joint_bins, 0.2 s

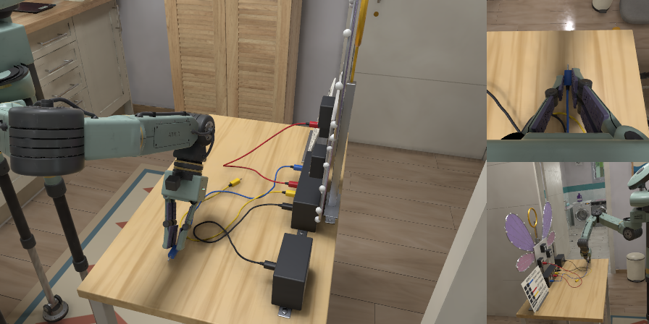R joints 29 110 -106 127 93 -102 -7, 586 54 47, 11 -57 -81, -98 -18 0, 13. Torso joints 617. Base. Camera 1003 -451 675, -37 74 -55, 89 45 1

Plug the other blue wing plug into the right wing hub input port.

138 143 147 137 131 127 100 0 128 128 128 128
